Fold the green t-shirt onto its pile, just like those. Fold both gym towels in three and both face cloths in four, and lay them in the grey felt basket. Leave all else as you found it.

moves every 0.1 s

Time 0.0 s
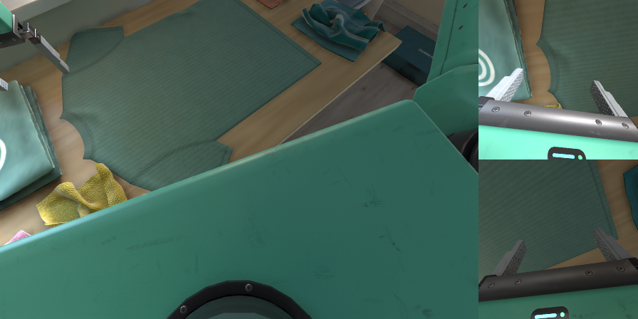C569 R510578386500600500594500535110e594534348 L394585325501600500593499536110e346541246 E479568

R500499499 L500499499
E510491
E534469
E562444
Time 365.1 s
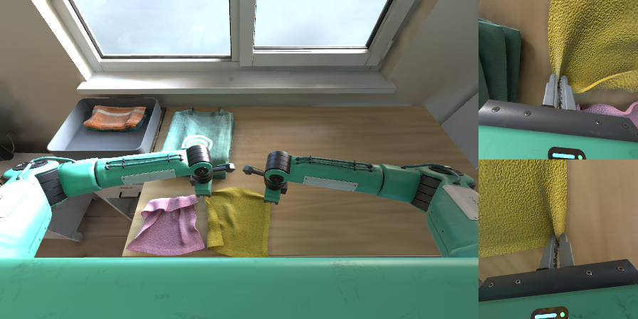C556 R529678325500600500520500598005e616608298 L471678331500600500500500400004e385605302 E500554

R501500499 L500500498
R501497498500499500500 L500497497
R501492498500498500500 L500491496
R502485499500497500500 L501484496
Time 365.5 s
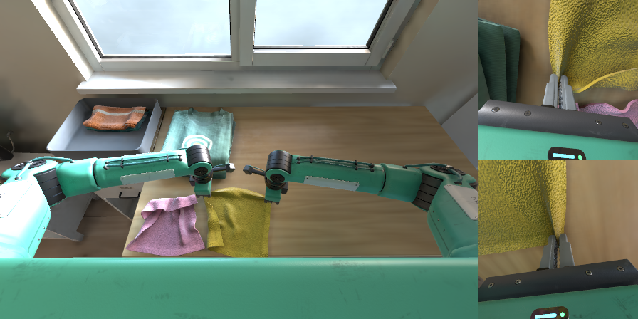C556 R529677324500600500519500598005e617607297 L471677330500600500500500400004e384605302 E500554

R504479499500497500500 L502478495
R505474498500496500500 L504474493500500501500
R507470497 L505470491
R510467495500497500500 L507467490
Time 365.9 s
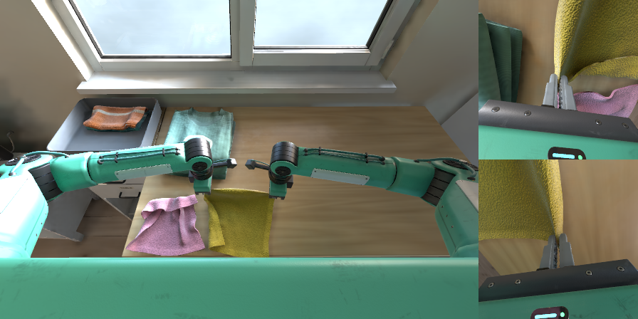C556 R531665324500600500514500599005e620602298 L473665328500600500500500400004e384601304 E500554

R511466493500497500500 L510465489
R513466492500497499500 L512465488
R515466490500497499500 L513467488
R516467489500497500500 L515468488
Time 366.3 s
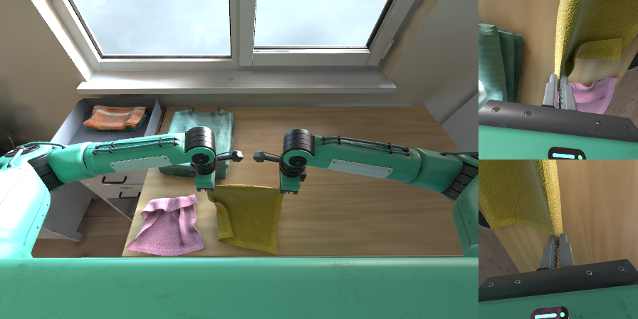C556 R537650321500600500509500600005e626595297 L478650323500600500500500400004e387597308 E500554

R516469489500497500500 L516469488
R517470490500497500500 L516470487e515489515
R519471490e517480491 L517471487
R520473489500499500500e517479489 L518473487
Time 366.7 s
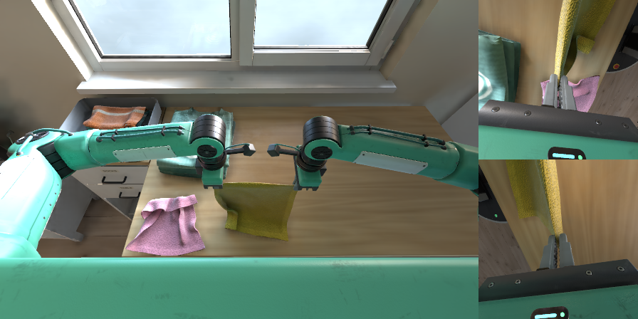C556 R544636316500600500505500600005e634586293 L485636318500600500500500400004e394593315 E500554

R521474489500498499500 L520474487e521480518
R523474489 L521474487501500500500e522473520
R524475489500498500500 L523475487e524470520
R525476488 L523477487e526472518
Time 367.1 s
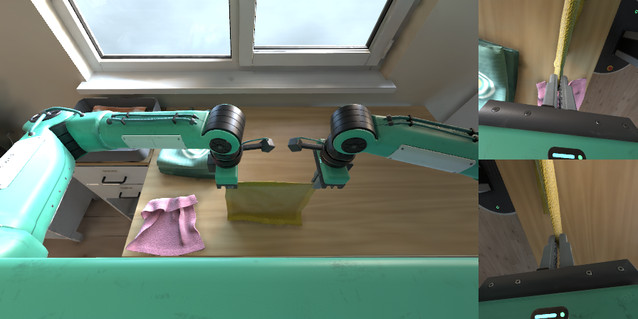C556 R554625311500600500502500600005e643578285 L495625312500600500500500400004e404583323 E500554

R524479489 L522479488e525480514
R522482490499499499500 L520482488e524481511
R518486492499498499500 L517486491e519476510
R514490493 L513490493e515482507
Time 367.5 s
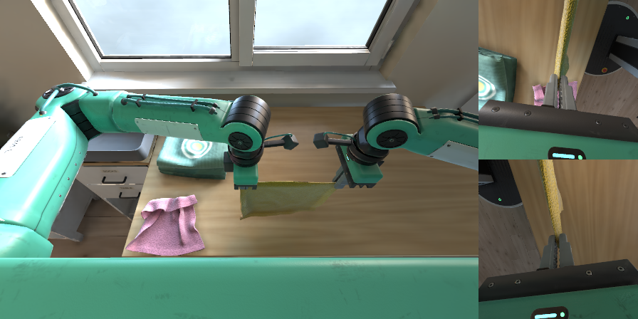C556 R564617307499600500501500600005e650571275 L504617308500600500500500400004e415573329 E500554

R509493495 L508493495
R505495497 L504496497
R502498499
hold
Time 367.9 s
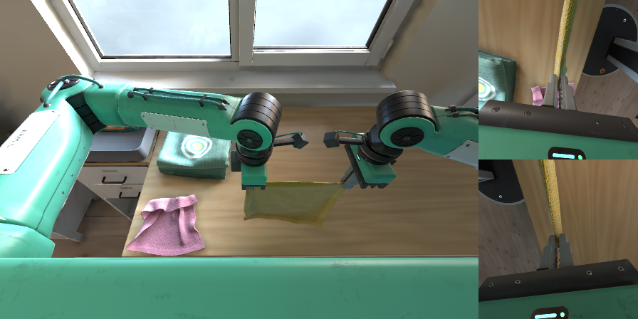C556 R567615306500600500500500600005e652569271 L507615306500600500500500400004e418571330 E500554

L498500499
hold
hold
hold
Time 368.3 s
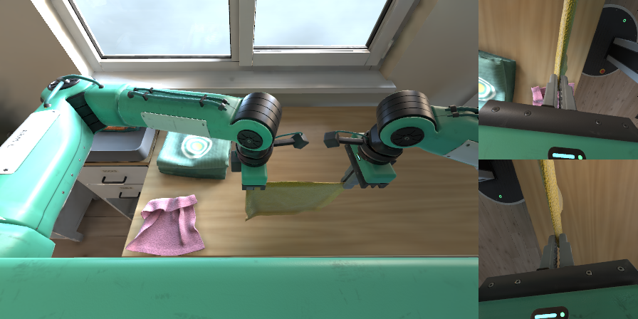C556 R567615306500600500500500600005e652569271 L507615306500600500500500400004e419571330 E500554

hold
hold
hold
hold
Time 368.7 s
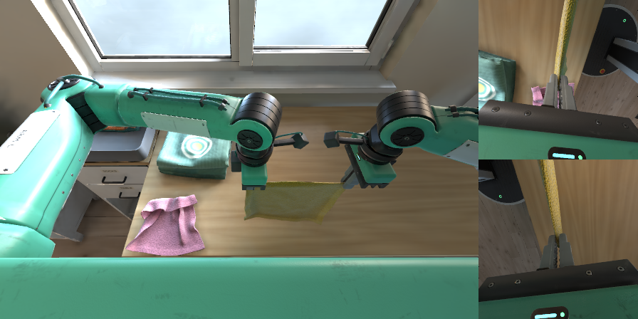C556 R567615306500600500500500600005e652569271 L507615306500600500500500400004e419571330 E500554

hold
hold
hold
hold
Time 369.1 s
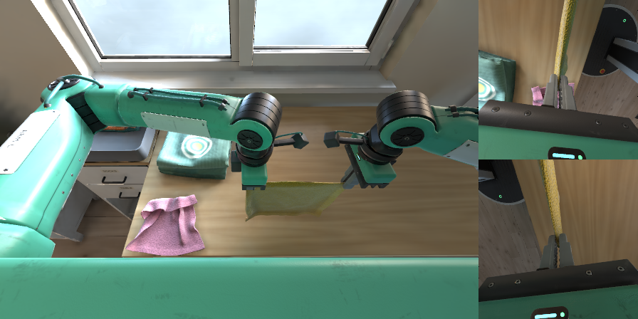C556 R567615306500600500500500600005e652569271 L507615306500600500500500400004e419571330 E500554

hold
hold
hold
hold
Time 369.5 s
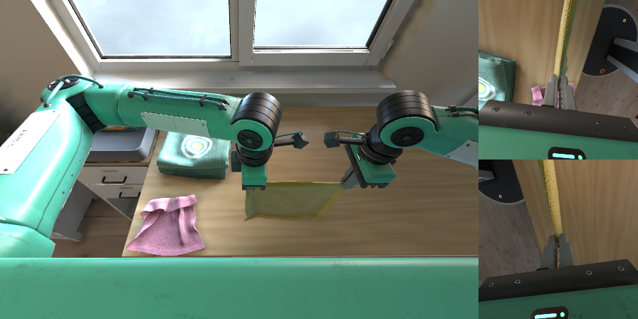C556 R567615306500600500500500600005e652569271 L507615306500600500500500400004e419571330 E500554

hold
R499501500 L498502501
R500503501 L499504502
R500507504 L499507504
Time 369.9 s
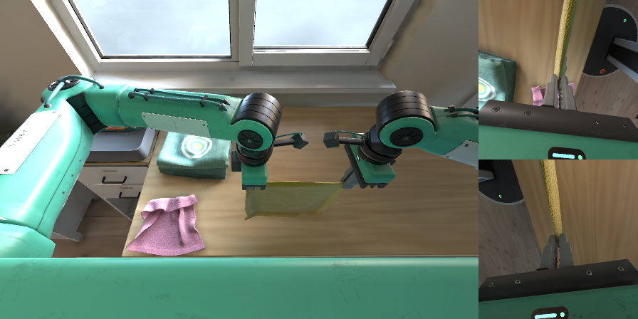C556 R567615306500600500500500600005e652570271 L508615306500600500500500400004e419571330 E500554

R500510507 L500510506
R499514510501500499500 L500514510500500500500
R499517512 L501517513
R500519515 L501519516
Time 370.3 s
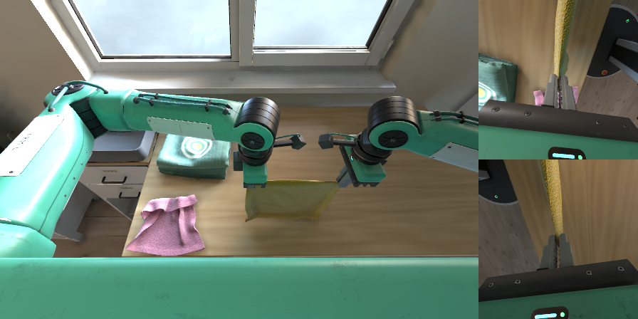C556 R567620310500600500500500600005e651572272 L508620310500600500499500400004e418574329 E500554

R500519518 L501520518
R500519520 L501519520
R500519521 L500518522
R500518522 L500518523
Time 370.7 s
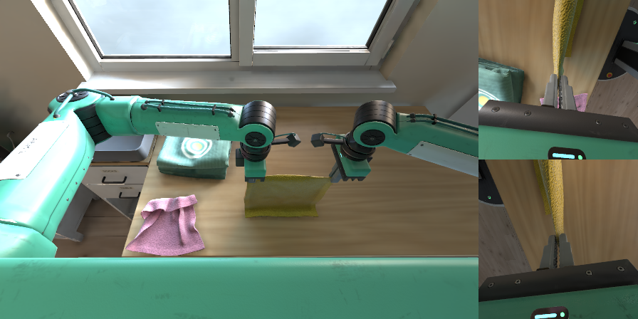C556 R568630318500600500500500600005e649576275 L509629319500600500499500400004e417578328 E500554

R500517523 L501518523
R501516524 L501517523
R501516524 L501516524
R499516524 L500516524
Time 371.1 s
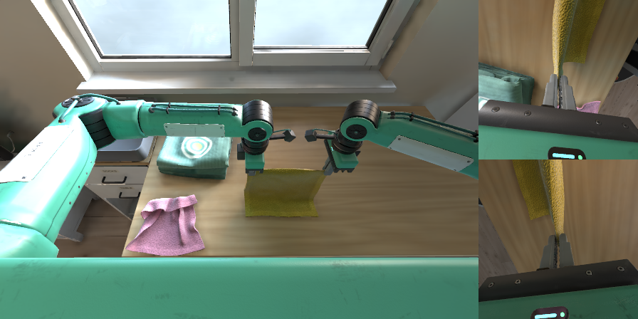C556 R569638329500600500500500600005e646580279 L510638329500600500499500400004e418581327 E500554

R499516524 L499516524
R499515524 L499516524
R499515523 L499516524
R499515523e489505513 L499515523
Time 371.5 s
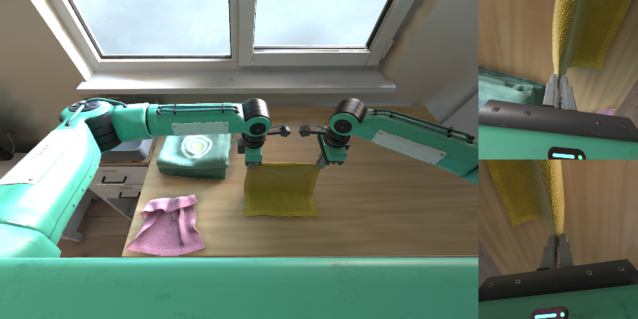C556 R569646342501600500500500600005e642584284 L510646342500600500499500400004e419584327 E500554

R499515524 L499515523
R499515524 L499515524
R499515522 L499514523
R499512521 L499512521e509502501
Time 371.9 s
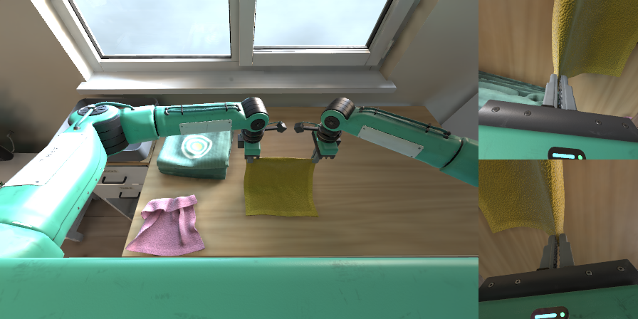C556 R569654352501600500500500600005e636587290 L510654353500600500499500400004e422586326 E500554

R499510518 L499511518e508501501
R498507514 L499508514
R499505510 L499506510
R499503507 L499503507500500500500
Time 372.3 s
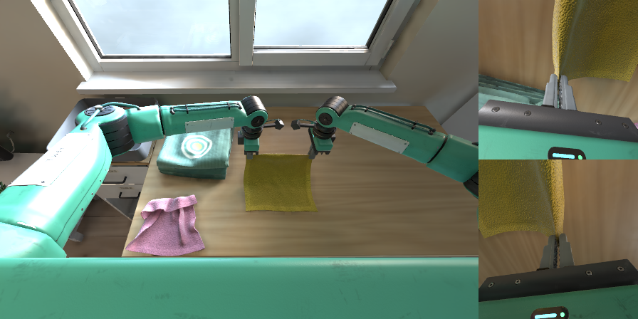C556 R569658359501600500500500600005e633589293 L510658359500600500499500400004e425587326 E500554

R499502504 L499502504
hold
hold
R499498499
hold
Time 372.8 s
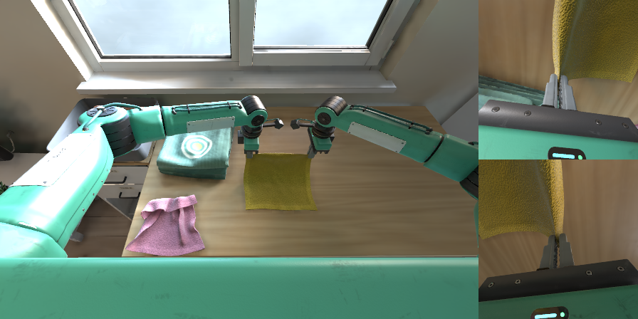C556 R569659361501600500500500600005e632589294 L510659361500600500499500400004e425587326 E500554

hold
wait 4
R499499498 L499499497501500500500
R499499496501500500500 L499499496502500500500
R499499492503500500500 L498499493503500499500
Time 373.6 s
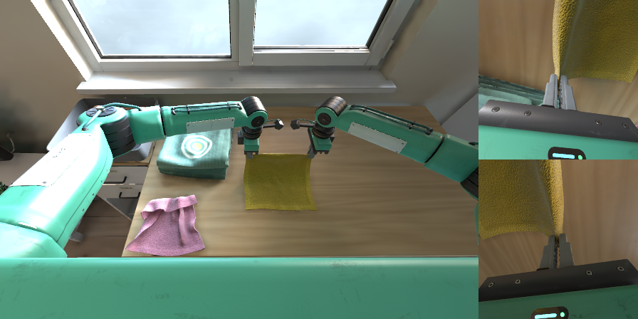C556 R569659360501600501500499600005e632589293 L510659360500600501499501400004e425587326 E500554

R499499489505500500500 L498499489505500499500
R499499486506500500500 L499499485506500500500
R499499483507500500500 L500499483507500500500
R500499481508500500500 L499499482509500500500
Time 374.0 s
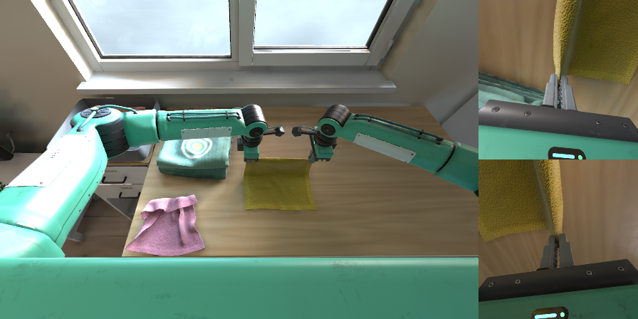C556 R569659354501600510500490600005e637589288 L510659355500600510499510400004e421588326 E500554

R499499481509500501500 L498499481510500500500
R498500480509500501500 L499499480509500500500
R499500480509500500500 L499500480509500500500e496501499
R499502481510500500500 L499501481511500500500e497502499
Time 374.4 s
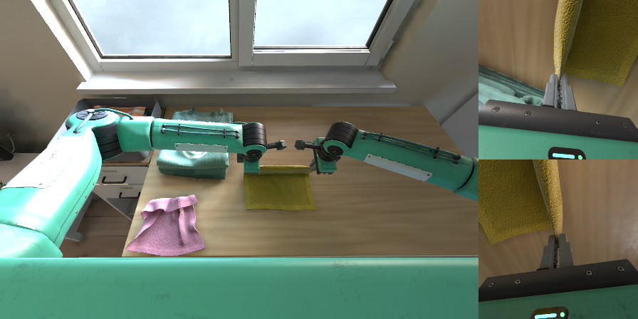C556 R568659347500598522501478598005e643589280 L510659347500598522499522402004e419588325 E500554

R499504481511500500500 L498504481511500500500e500504499
R499507481511500500500 L498507481511500500500e502506498
R499508481511500500500 L499508482512500500500
R499509482511500500500 L499509482512499500500
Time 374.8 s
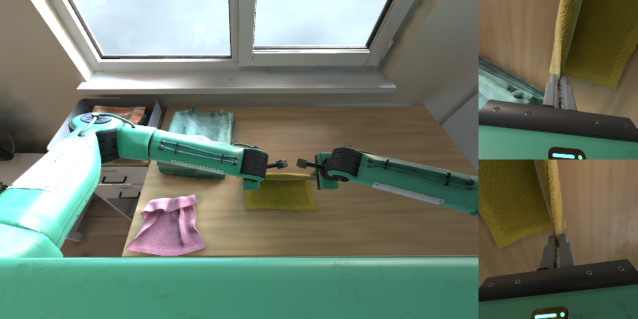C556 R568661339500593538501462593005e647590271 L509661339500593538499538407004e419591324 E500554

R500510483511500500500 L499510483511500500500
R499511484510500500500 L499510484510500500500
R499511485508500500500 L499511485508500500500
R499511486508500500500 L499512487508500500500
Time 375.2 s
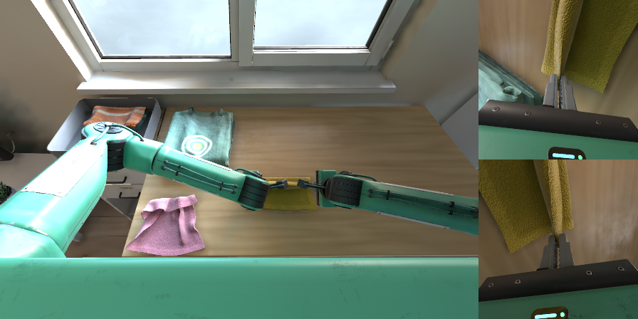C556 R568666332500586552501449586005e648593264 L509666332500585552500552415004e421597323 E500554

R500511488507500499500 L499512488507500500500
R500510491506500500500 L499510490506500500500
R499508493505500500500e500503498 L499507493505500500500
R499505495e499502501 L499505495503500500500
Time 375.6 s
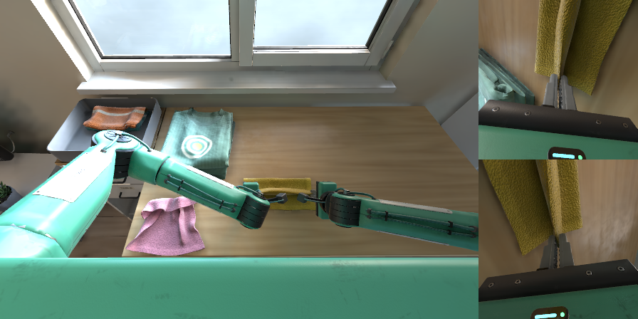C556 R568672327500580560500440580005e649596261 L509672328500580561499561420004e424601321 E500554

R499503497501500500500 L499503497502500500500
R499501498501500500500
hold
hold
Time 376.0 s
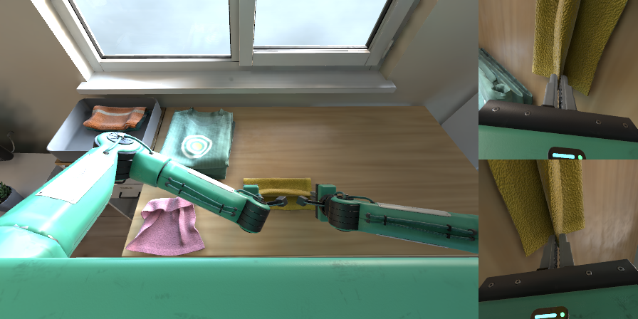C556 R568673327500579561500439579005e649596261 L509673327500579562499562421004e424602321 E500554

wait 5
R499499498 L499499499
R499499498500500499509 L499499498500499499510
R499498498499501499500 L499499497
R499498498498500500513 L499499497499500500513
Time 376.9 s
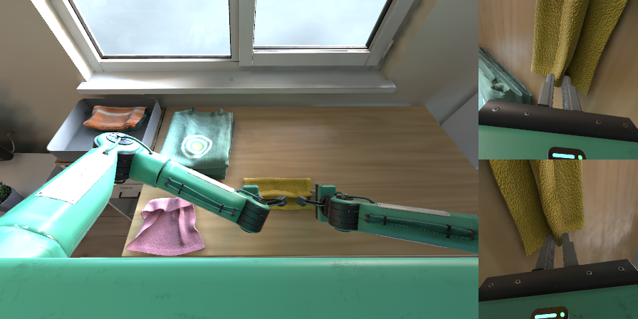C556 R568672326501579561500439579014e648597261 L509672326500579561500561421014e424602320 E500554

R499500497497500500500 L499500498497500500500
R499502496496500500510 L500501497495500500510e499496502
R499501496493500500500 L500501496492500500500
R500499496491500500500 L500499496491500500500
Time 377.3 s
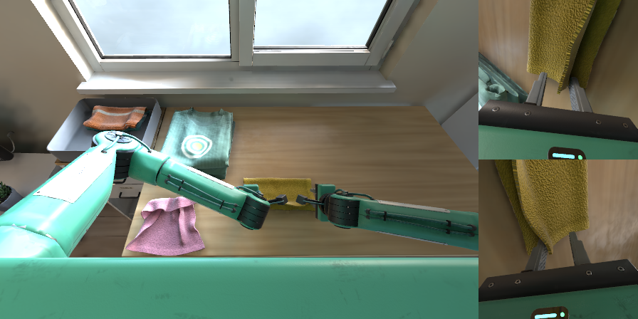C556 R568673325500584555500445584036e648596262 L509673325500584555500555416037e423601321 E500554

R499498497493500500500 L499499497493500500500
R499499498495500500500 L499500498496500500500
R499500498495500499500 L499500498496500500500
R500501498494500499500 L499500498494500500500
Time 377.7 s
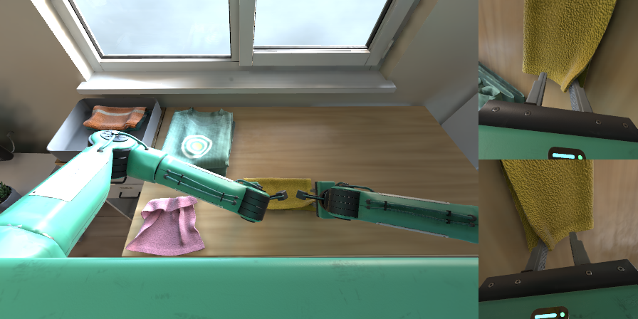C556 R568673324501589546500454589036e648595264 L509673325500588547500547412037e422601321 E500554

R499501496492500500500 L499501497491500500500
R499501495490500500500 L499502494489500499500
R499501492488500500500 L499502492488500499500
R499501490486500500500 L499502490487500500500
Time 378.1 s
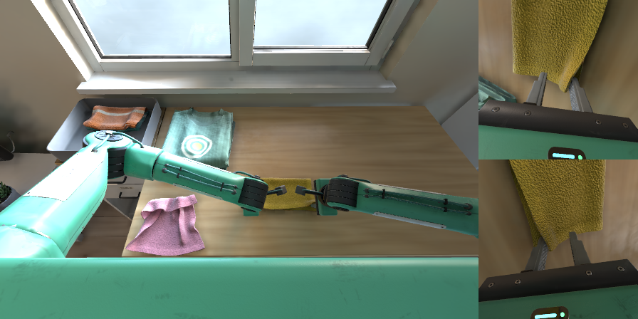C556 R568674322500595532500468595036e647594267 L509674322500595532501532405037e420601320 E500554

R499501488486500500500 L500502488487500500500
R499501485486500500500 L500501486486500500500
R499501480487500500500 L499501480487500500500e498501499
R500500475488500500500 L499501475488500500500e498503498
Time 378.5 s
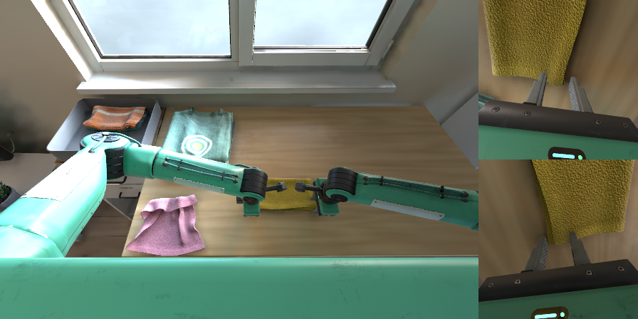C556 R568675317500599514500486599036e647593269 L509675317500599515501515401037e419601320 E500554

R500497477490500500500 L499498477490501500500e498503498
R499493483492500499503 L498494483492500500503
R497485490 L496485489
R495477495499502500503 L495477494499500500500
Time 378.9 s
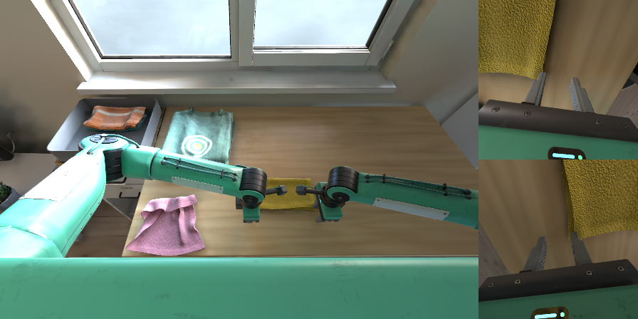C556 R567672308500600500500500600039e647591269 L508672308500600501501501400040e417602319 E500554

R494475498500505500500 L494475498
R492477500500507500500 L492478500
R491480503500507500500 L491480503
R491482505500507500500 L490482505500500500503
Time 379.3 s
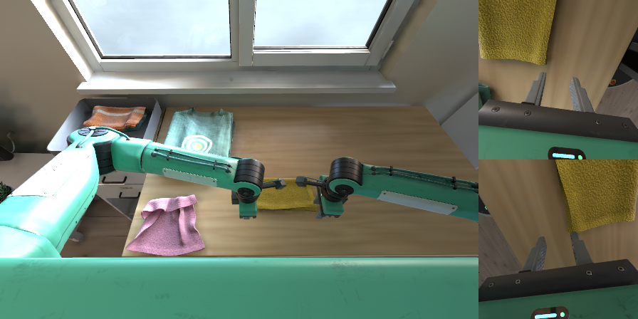C556 R565663308500600500508500600040e647590271 L506663309500600501500501400040e414597321 E500554

R491485505500506500500 L491485505
R492489505500504500503e495498511 L492489505
R494493504500503500500 L494493503
R496495502 L497495502
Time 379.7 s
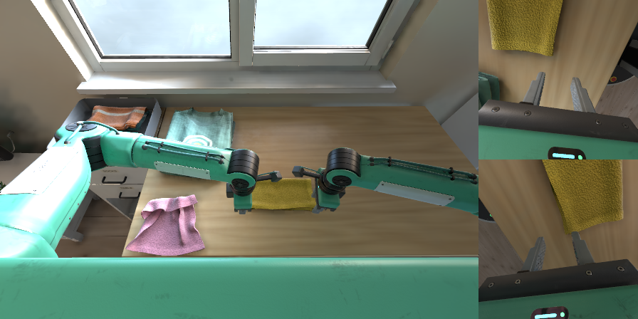C556 R562657311500600500516500599043e646589275 L503657311500600500500500400043e411594321 E500554

R498497500500501500500
hold
hold
hold
R499499500500501500500 L497499499
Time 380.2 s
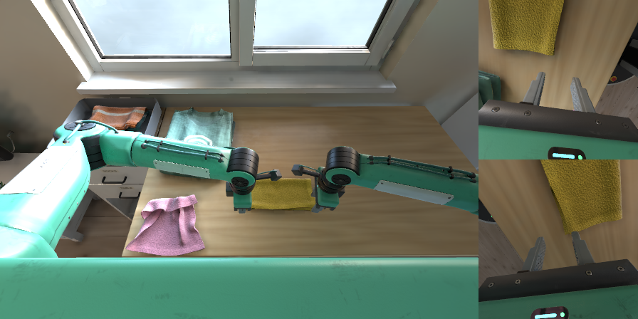C556 R561657311500600500518500598043e645589275 L502657312500600500500500400043e410593322 E500554

R499499501500502500500 L494497499
R499499502500504500500 L490496499
R499499503500507500500 L486494499
R500500504500510499500 L482492498
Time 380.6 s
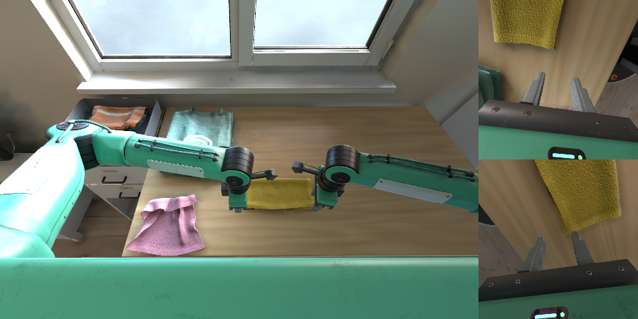C556 R561657313500600500524500597043e645589275 L498655311500600500500500400043e406592321 E500554

R500500505500511499500 L477491497e478489496
R499500507500514500500 L472490497
R500500508500516500500 L469489497
R500501508501516500500 L468489497
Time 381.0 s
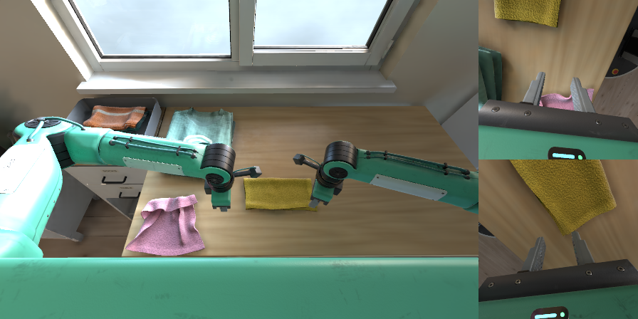C556 R562657316500600499544501590043e644591276 L487651311500600500500500400043e395587318 E500554

R499501508501517500500 L467490497
R500502507500517500500 L467491497
R500503507500517500500 L467492497499501500500
R500503508500517500500 L467493496
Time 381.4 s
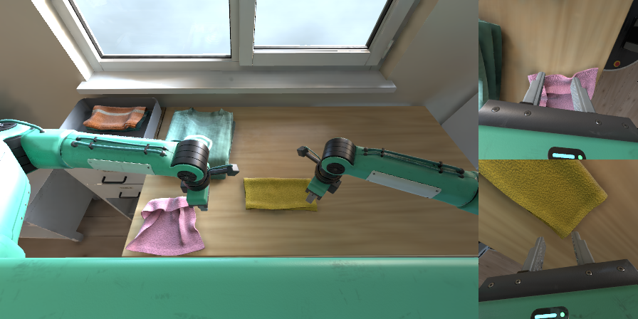C556 R562658320500600500566500575043e643593277 L472647310501600500500500400043e380582310 E500554

R500503508500517500500 L467495496
R500503507500517500500 L467496496
R500504506501517500500 L467497496
R500504506501517500500 L467498496e472486474
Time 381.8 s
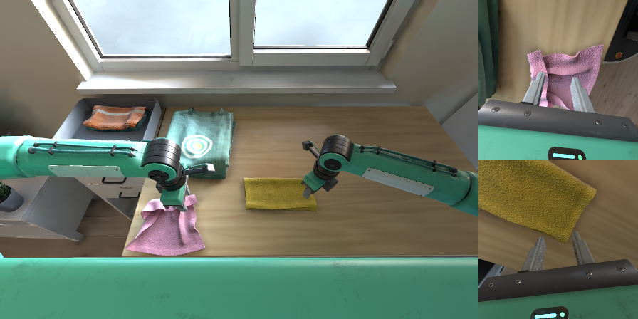C556 R562660323500600500584500555043e642595277 L458645309501600500499500400043e366578299 E500554

R500505506500516500500 L467498496e473487472
R501507506500516500500 L466498496e474489469
R501509506500517500500 L466498496
R500511505500517500500 L467498496
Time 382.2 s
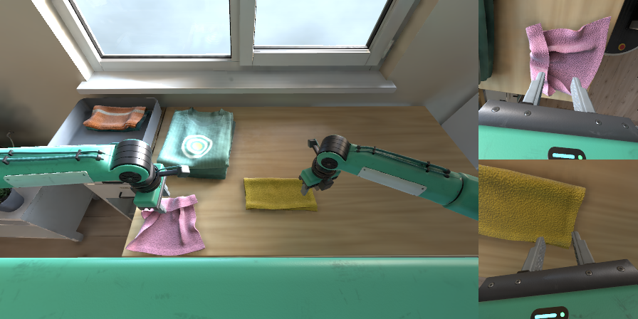C556 R562664326500600499595500531043e641598277 L443644307501600500499500400043e354573286 E500554

R500513505500516500500e495506503 L468499495
R500514504500514500500 L472499495
R500513504501513500500 L476499496
R500510503501510500500 L481499497
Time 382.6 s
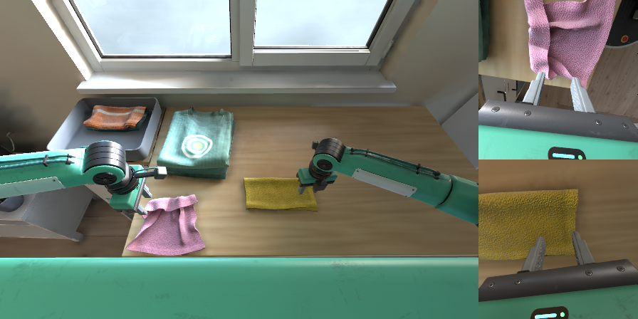C556 R563670329500600499600500509043e639601278 L430644306501600500499500400043e346569272 E500554

R501508502500507500500 L485499497
R500505501500505500500 L490499498
R500503500500503500500 L494499499
L497500499
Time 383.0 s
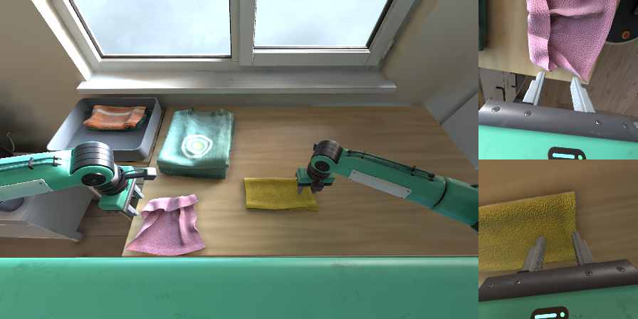C556 R563673330500600499600500500043e638602278 L425644306501600500499500400043e344567266 E500554

hold
hold
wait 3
R501499499 L502499499
hold
